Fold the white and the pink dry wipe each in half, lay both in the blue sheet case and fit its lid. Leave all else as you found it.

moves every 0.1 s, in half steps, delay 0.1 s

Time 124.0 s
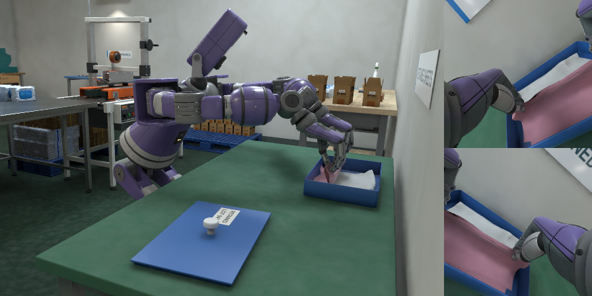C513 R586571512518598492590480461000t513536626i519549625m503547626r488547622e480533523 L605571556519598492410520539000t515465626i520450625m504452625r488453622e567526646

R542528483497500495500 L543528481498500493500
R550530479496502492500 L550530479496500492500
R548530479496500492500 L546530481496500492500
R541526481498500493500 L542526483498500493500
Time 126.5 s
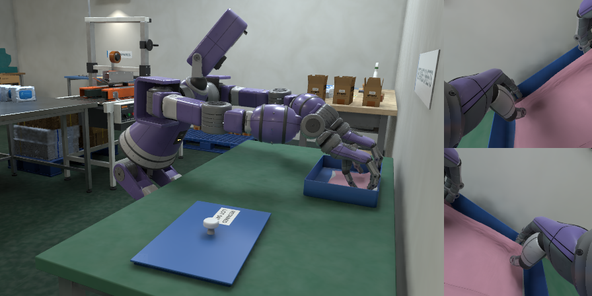C513 R605582504525596489588472462024t515527624i521566625m504567625r488567621e499541536 L624582548525596489412528538025t515473624i521433625m504433625r488433622e561538633

R500496500 L498496499
R496484502 L497484503
R493470502 L493470505
R490456502 L491458505e507470511
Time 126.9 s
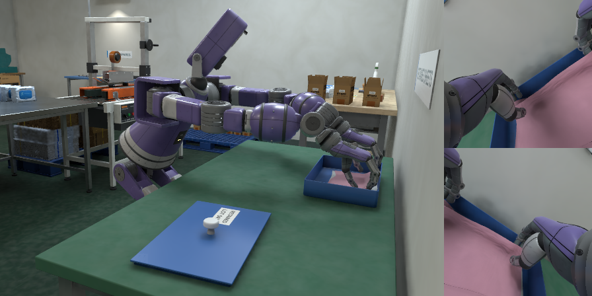C513 R605580504525596489588472462024t515527624i521566625m504567625r488567621e498541535 L624580548525596489412528538025t515473624i521433625m504433625r488433622e561537633

R491450505 L489452504
R491456505 L491456505
R493466505 L492466504
R496482502e495484496 L496480502
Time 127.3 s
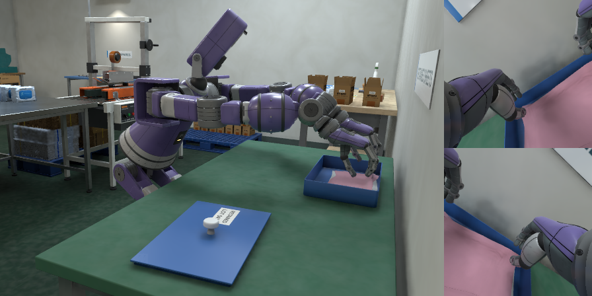C513 R603571505525596489588472462024t515527624i521566625m504567625r488567621e496537533 L622571549525596489412528538025t515473624i521433625m504433625r488433622e562531635

hold
hold
hold
R491488495502502501500t500494500i500506500m500506500r500506500 L495486506t500506500i500494500m500494500r500494500
R478476485502504501500t500488500i500512500m500511500r500511500 L488472518500500503500t500508500i500492500m500492500r500492500
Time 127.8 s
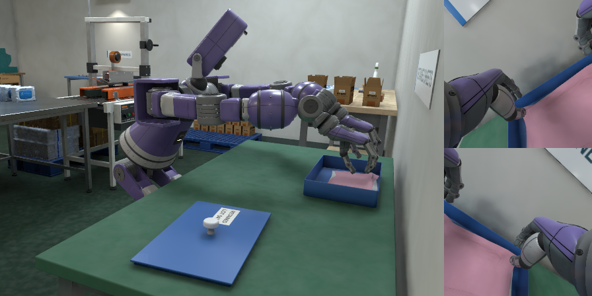C513 R603570505525596489588472462024t515527624i521566625m504567625r488567621e495535532 L622570549525596489412528538025t515473624i521433625m504433625r488433622e562530636

R454476468503506503500t500483500i500516500m500516500r500514500 L473468540503500505500
R430486454503510505500t500486500i500514500m500514500r500514500 L458474559505500509500m500497500e526468570
R414494441503512505500r500509500 L450480568504500511500e527468575
R405496436503514505500 L448480574506500512500e523470577
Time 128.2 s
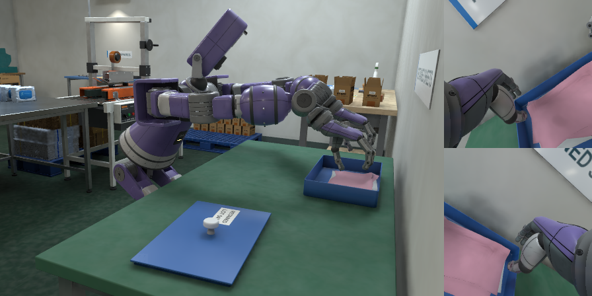C513 R594566499523597489587475457055t515512624i521582625m504582626r488581622e488533527 L616564556522597490411524539040t515480624i521426625m504426625r488425622e566526644

R402498434505514507500 L445482574506500512500
R405496433507512508500 L448482571506500512500
R403496432505512507500e430496475 L448482574506500512500
R403498435505514507500e431492480 L448482574506500512500
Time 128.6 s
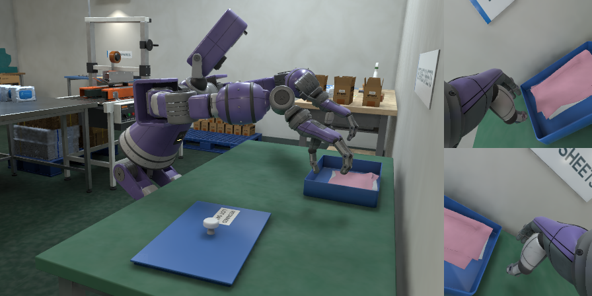C513 R574565486518598490583480448062t515509624i521585625m504586625r488586622e472532519 L605560571515599493410516539040t515481624i521425625m504426625r488425622e570521660

R402498434505514507500 L447480573506500512500
R405496433505514507500 L448482571507500513500
R405498433505514507500 L449484569507500513500e497486562
R403496432505514507500 L453484568506500512500e493482556
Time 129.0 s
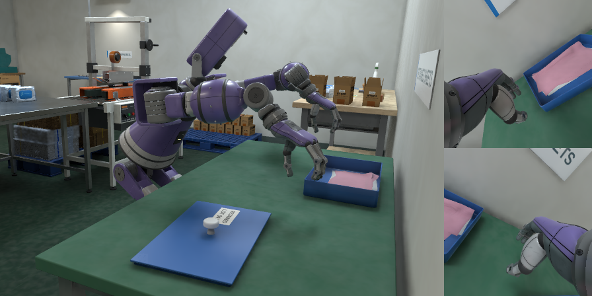C513 R554565472513599492579485440062t515508624i521585625m504586625r488586622e458532516 L594556586508600497409508540040t515481624i521425625m504426625r488425622e571518674

R403496435505514507500 L462486554504500511500
R403496435505514507500 L473492537
R405498433505514507500 L485496519502500504500
R403498432505514507500e470490499
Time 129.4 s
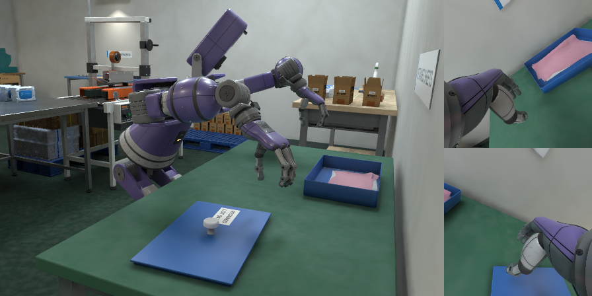C513 R533564458508600495573491432062t515508624i521585625m504586625r488586622e448532515 L586554598501600499408501540040t515481624i521425625m504426625r488425622e570516683

R403498432505514507500e480490499
R405498433505512507500
R416502442505512507500
R425508450503510505500
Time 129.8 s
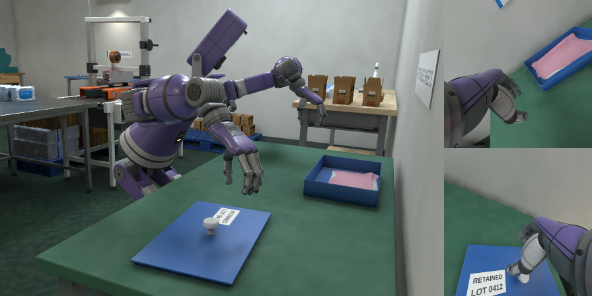C513 R513563445503600498566497425062t515508624i521585625m504586625r488586622e444531515 L585553599500600500408500540040t515481624i521425625m504426625r488425622e570516684

R448526463502508504500
R468544476
R484550487
R493544497499502502500
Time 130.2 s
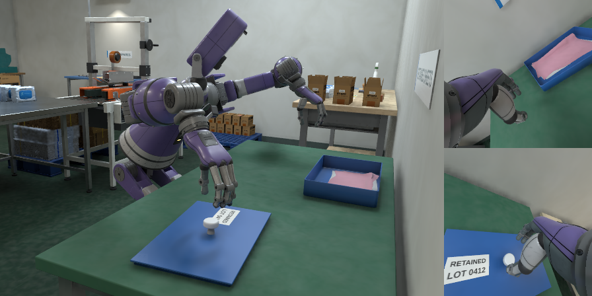C513 R501568437501600500562500421062t515508624i521585625m504586625r488586622e443532515 L585553598500600500408500540040t515481624i521425625m504426625r488425622e570516684

R500526500
hold
hold
hold
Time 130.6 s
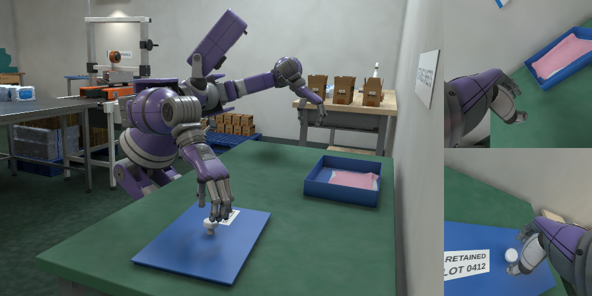C513 R500574436500600500561500421062t515508624i521585625m504586625r488586622e442535515 L585553598500600500408500540040t515481624i521425625m504426625r488425622e570516684

R500514500t500504500i500497500m500497500r500497500
R498530499t500507500i500495500m500495500r500495500
R497538497i500495500r500495500
R500532497t500505500i500495500m500495500r500495500
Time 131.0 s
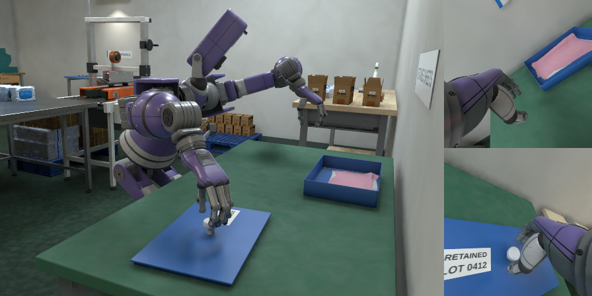C513 R500578436500600500561500421054t515513624i521582625m504582625r488582622e442536515 L585553598500600500408500540040t515481624i521425625m504426625r488425622e570516684

R500520500t500504500i500495500m500495500r500495500
Ri500495500m500495500r500495500
Rt500503500i500495500m500495500r500495500
Rt500503500i500495500m500495500r500495500
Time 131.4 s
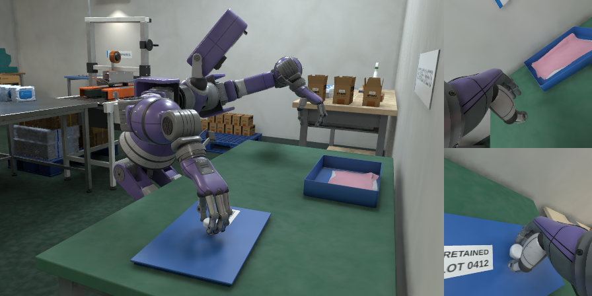C513 R500582436500600500561500421044t515517624i521576625m504576625r488577622e441538514 L585553598500600500408500540040t515481624i521425625m504426625r488425622e570516684

Rt500504500i500495500m500495500r500495500
Rt500504500i500495500m500495500r500495500
Rt500504500i500495500m500495500r500495500
Rt500504500i500495500m499495500r500495500
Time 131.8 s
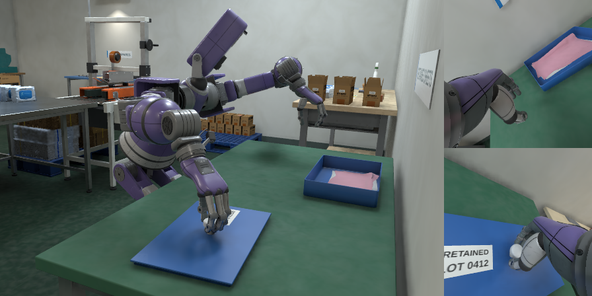C513 R500582436500600500561500421034t515521624i521570625m505570625r488570622e441538514 L585553598500600500408500540040t515481624i521425625m504426625r488425622e570516684

Rt500504500i500499500m499495500r500495500
Rt500504500i500501500m500494500r500495500
Ri500497499m500499499r500495500
Rt501513497i499491498m501497498
